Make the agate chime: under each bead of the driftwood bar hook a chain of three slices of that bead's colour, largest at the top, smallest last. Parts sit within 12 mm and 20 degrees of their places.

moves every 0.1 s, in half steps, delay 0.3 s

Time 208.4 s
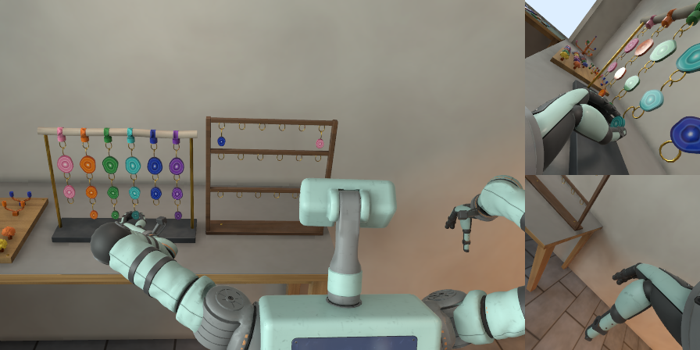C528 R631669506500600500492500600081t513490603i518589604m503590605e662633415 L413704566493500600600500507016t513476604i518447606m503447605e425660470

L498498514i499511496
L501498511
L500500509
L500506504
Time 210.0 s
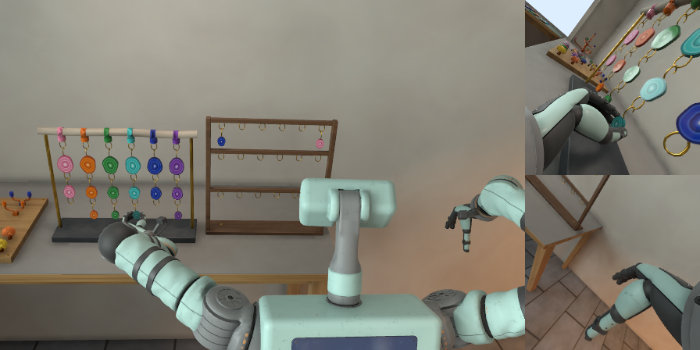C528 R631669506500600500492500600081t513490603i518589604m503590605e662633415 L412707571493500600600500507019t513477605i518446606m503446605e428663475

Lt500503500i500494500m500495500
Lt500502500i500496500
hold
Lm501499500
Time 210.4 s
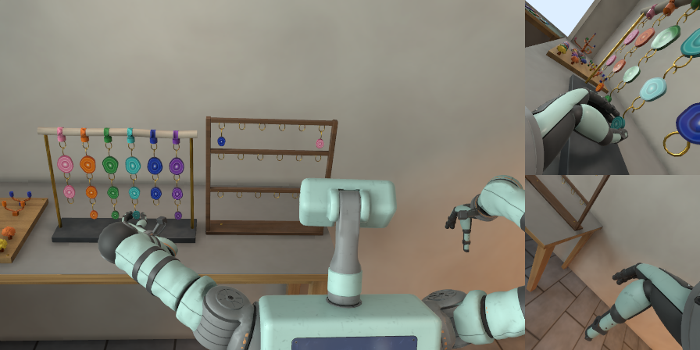C528 R631669506500600500492500600081t513490603i518589604m503590605e662633415 L412707571493500600600500507024t513480605i518443606m503443605e428663475

hold
hold
L500496496
hold
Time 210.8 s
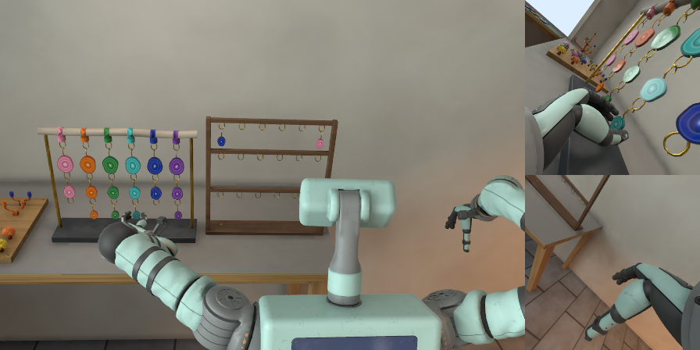C528 R631669506500600500492500600081t513490603i518589604m503590605e662633415 L412707571493500600600500507029t513481605i518440606m503440605e428663475

L501496493
L503498487
L503496483
L501496479
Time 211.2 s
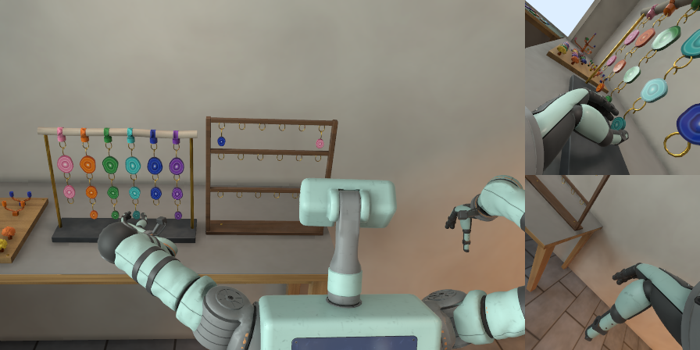C528 R631669506500600500492500600081t513490603i518589604m503590605e662633415 L412707571493500600600500507029t513481605i518440606m504440605e428663475

L506494475
L509488469
L521476470
L533462477
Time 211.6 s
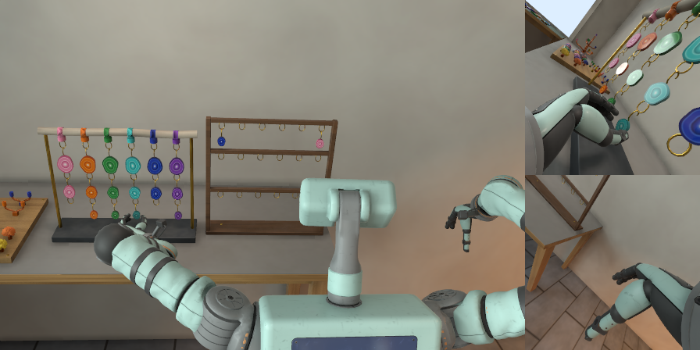C528 R631669506500600500492500600081t513490603i518589604m503590605e662633415 L412707567493500600600499507029t513481605i518440606m504440605e426662473

L548446485501500497500
L564428495500500496500e506470495
L572420500500500496500e510468502
L575418503502500495500e513472509
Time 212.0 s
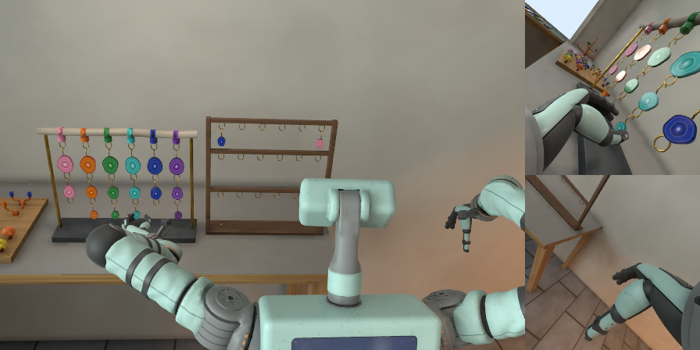C528 R631669506500600500492500600081t513490603i518589604m503590605e662633415 L418701562492500600600499508029t513481605i518440606m504440605e424660467

L573418504e519470515
L572416505501500497500
L573416504500500496500
L573418504502502495500
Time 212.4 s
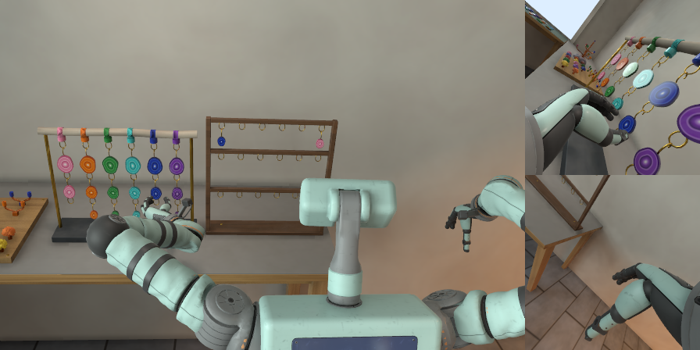C528 R631669506500600500492500600081t513490603i518589604m503590605e662633415 L434684562492500600600495508029t513481605i518440606m504440605e425653467

L573418504
L573418504501500497500
L572418502502500495500
L572418502502500495500
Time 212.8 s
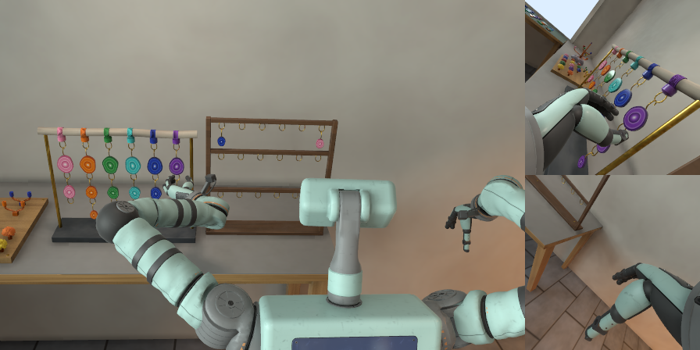C528 R631669506500600500492500600081t513490603i518589604m503590605e662633415 L450667563493500600599492507029t513481605i518440606m504440605e430646470

L570420506500500496500e548460525
L563426509500500496500e550462524
L553438512e547472524
L541452515501500497500
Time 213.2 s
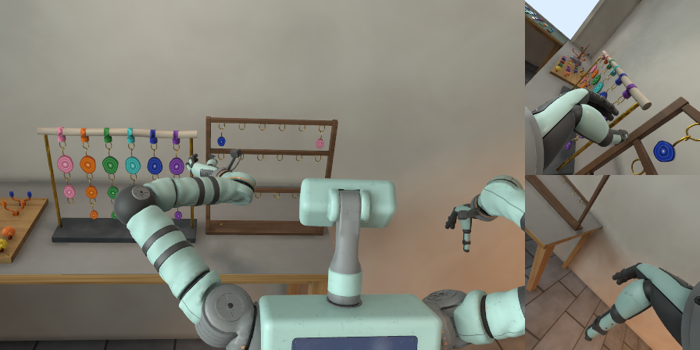C528 R631669506500600500492500600081t513490603i518589604m503590605e662633415 L467649564493501600599488507029t513481605i518440606m504440605e438639476

L526466521
L512480521
L503490521
L498494523
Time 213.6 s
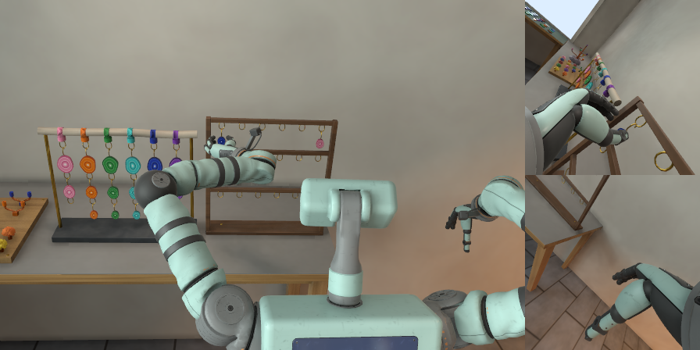C528 R631669506500600500492500600081t513490603i518589604m503590605e662633415 L478637568492501600599486508029t513481605i518440606m504440605e448632480

L496498524
L496500520
L498502510
L498508501
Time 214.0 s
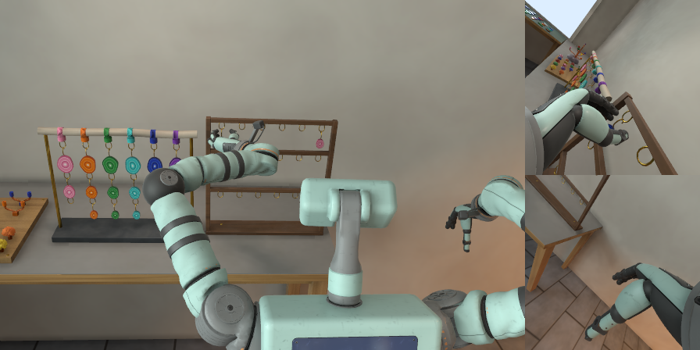C528 R631669506500600500492500600081t513490603i518589604m503590605e662633415 L479635574492501600599486508029t513481605i518440606m504440605e452632483

L498514496
L498520496
L498522496
L499522498
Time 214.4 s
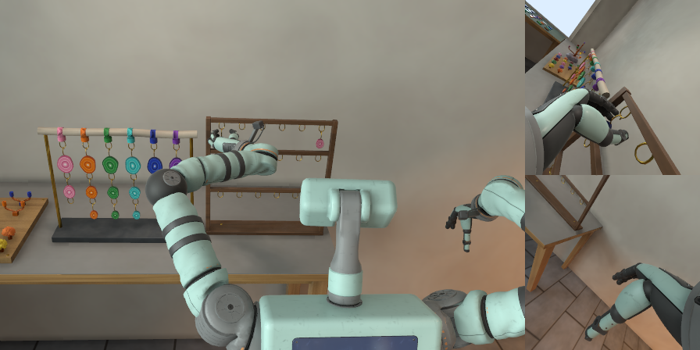C528 R631669506500600500492500600081t513490603i518589604m503590605e662633415 L479637576492501600599486508029t513481605i518440606m504440605e453633485

L499518498
hold
hold
hold
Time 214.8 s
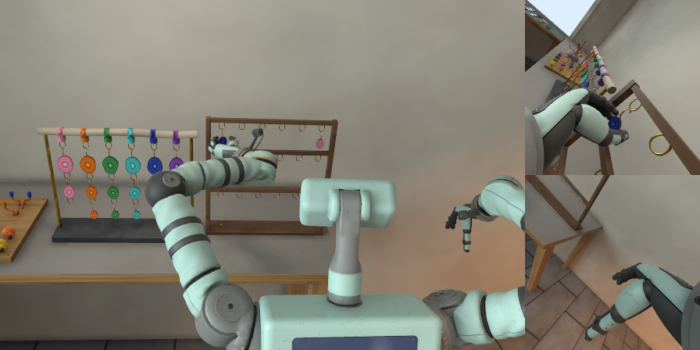C528 R631669506500600500492500600081t513490603i518589604m503590605e662633415 L478642576492501600599486508029t513481605i518440606m504440605e453635486

hold
hold
L498498496
hold
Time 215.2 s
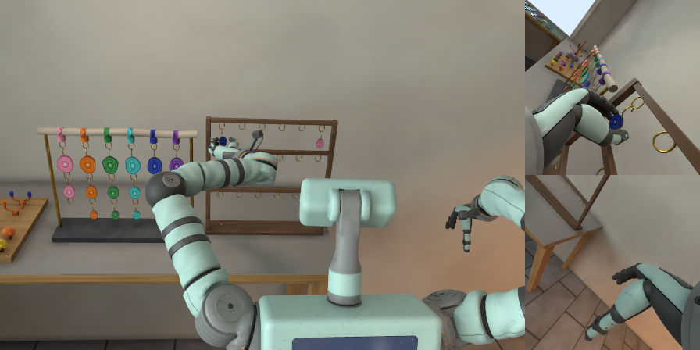C528 R631669506500600500492500600081t513490603i518589604m503590605e662633415 L479643576492501600599486508029t513481605i518440606m504440605e452635486

hold
L498496496
hold
hold
hold
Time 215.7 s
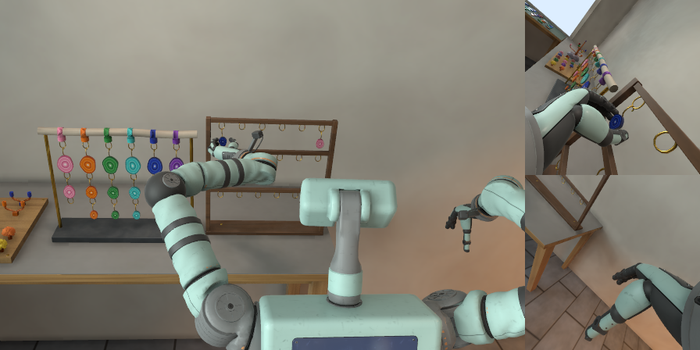C528 R631669506500600500492500600081t513490603i518589604m503590605e662633415 L478643576492501600599486508029t513481605i518440606m504440605e452635486

L499498498502502499500t500497500i500505500m500503500
L498498496504502498500t500494500i500508500m500505500
Lt500494500i500508500m500505500
Lt500495500i500508499m500505500
Lt500500499i500503499m500505500
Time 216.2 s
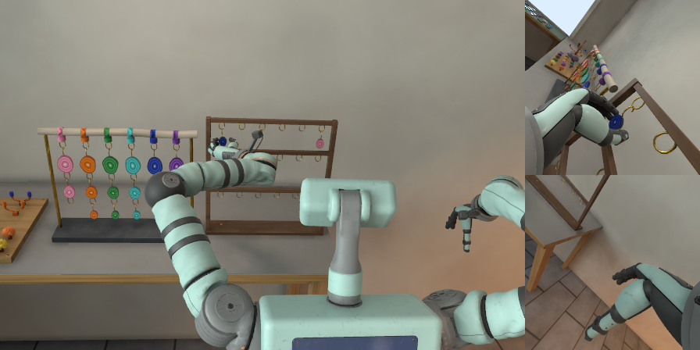C528 R631669506500600500492500600081t513490603i518589604m503590605e662633415 L478643576493500600599486507028t513481605i518441606m504441605e452635486

L499496498t500500499m500505500
L499490498m500506500
L498484496t500493499i500505499m500500499
L499482494t501487497i499508498m500501498
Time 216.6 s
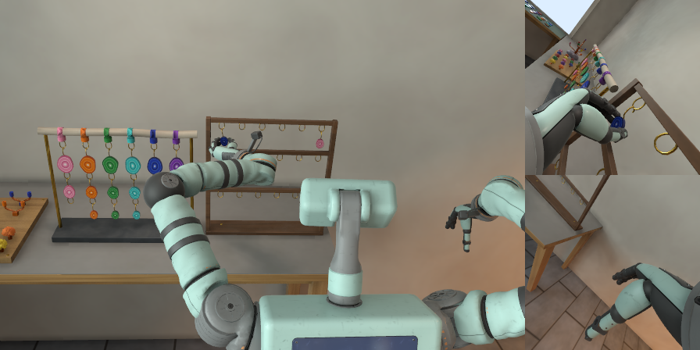C528 R631669506500600500492500600081t513490603i518589604m503590605e662633415 L478643576493499600599485507019t513478605i518447606m504447606e452636486

L500484491t501483496i499510497m500502498
L498490487t501485496m500504498
L498494483
L500496478
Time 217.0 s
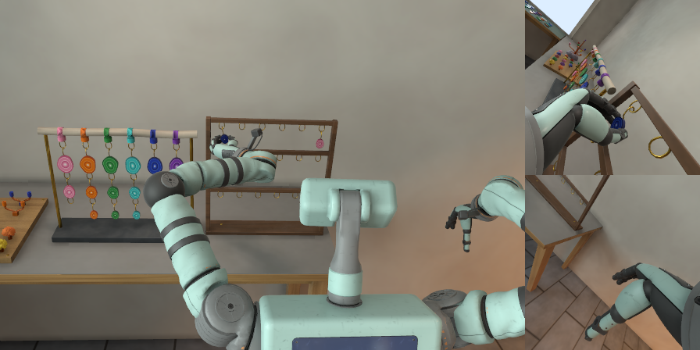C528 R631669506500600500492500600081t513490603i518589604m503590605e662633415 L478641576493499600599485507018t513478605i518448606m504448605e452635485

L500498473i500511496
L497502472
L491510473t502485496
L479524475498498501500
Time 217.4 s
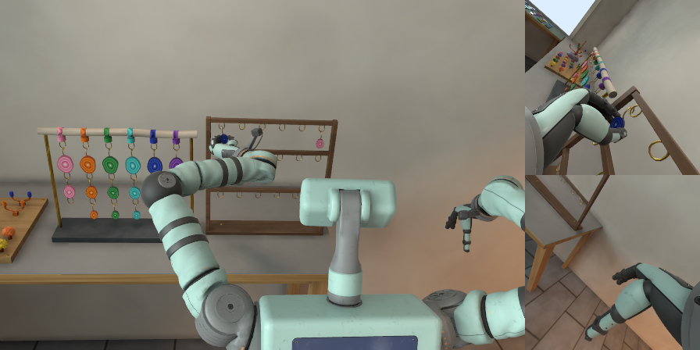C528 R631669506500600500492500600081t513490603i518589604m503590605e662633415 L478640573493499600599485507017t513477604i518448606m503448605e450634484

L464540477499498503500
L452558484500500504500e466522485
L440572487500500504500
L437578489500500504500
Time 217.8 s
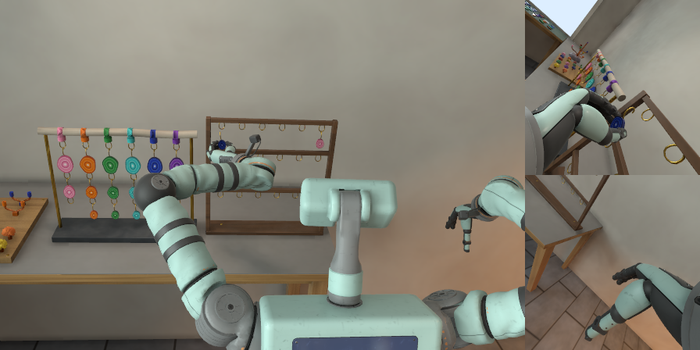C528 R631669506500600500492500600081t513490603i518589604m503590605e662633415 L476643567493500600599485507017t512477605i519448606m503448605e447634481

L437578493498500505500
L437578493498500505500
L438578492500500504500
L437576493500500504500
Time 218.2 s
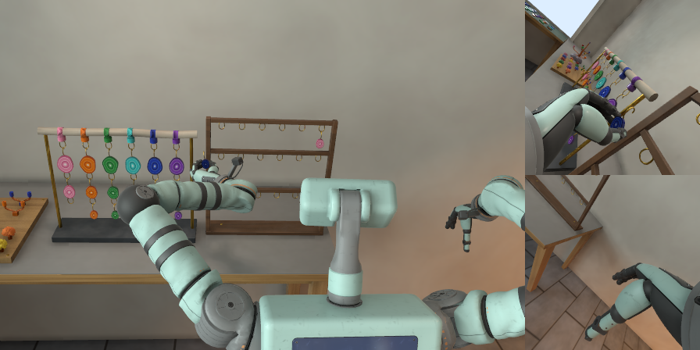C528 R631669506500600500492500600081t513490603i518589604m503590605e662633415 L464659564493499600599489507017t512477605i519448606m503448605e438641477

L437576493501498506500e484528495
L437576493501498506500
L439576494498500505500
L443570497497500504500
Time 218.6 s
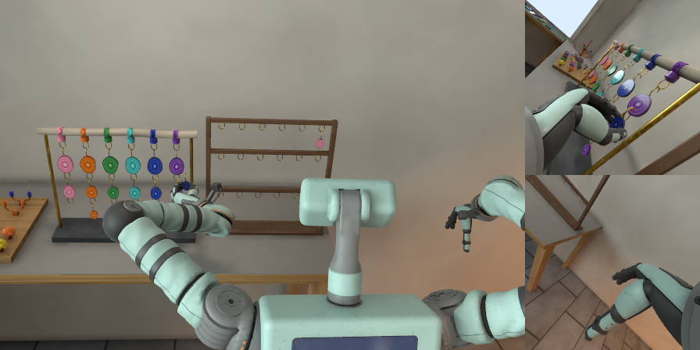C528 R631669506500600500492500600081t513490603i518589604m503590605e662633415 L450677564493500600600493507017t512477605i519448606m503448605e431649474

L447562501500500504500
L458550505
L470536511499500503500
L480522514
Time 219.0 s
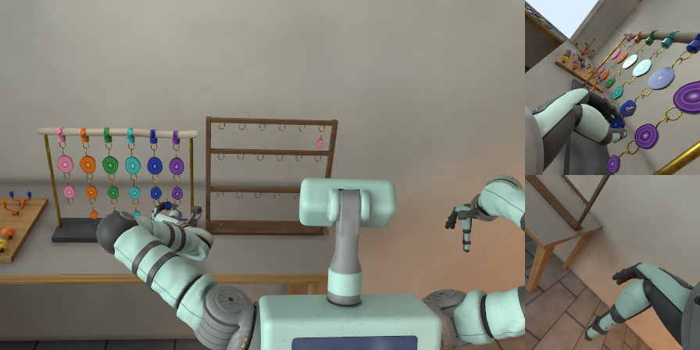C528 R631669506500600500492500600081t513490603i518589604m503590605e662633415 L437694563493500600600497507017t512477605i519448606m503448605e428656473

L490508516
L495500509t503484496
hold
hold
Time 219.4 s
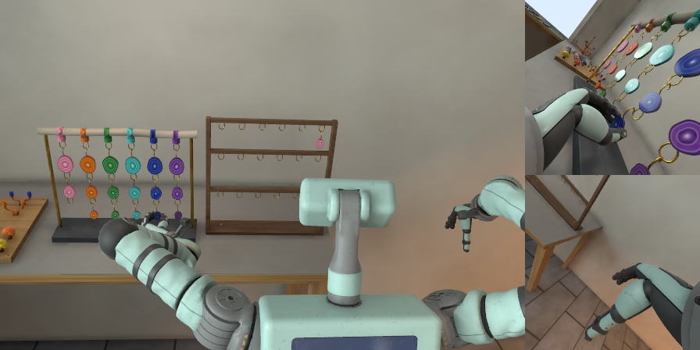C528 R631669506500600500492500600081t513490603i518589604m503590605e662633415 L429704566493499600600500507017t512477605i519448606m503448605e429660475

L497496504
L495498512500498500500
L496498515
L498496514
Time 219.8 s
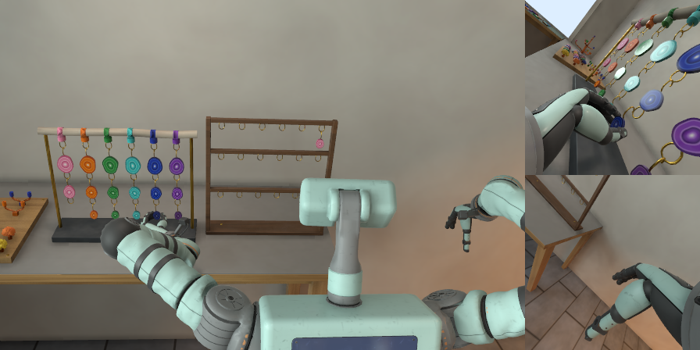C528 R631669506500600500492500600081t513490603i518589604m503590605e662633415 L429704567493500600600500507017t513477605i519448606m503448605e429661476

L499498512
L499500507
L499506503e511500513
L500510500
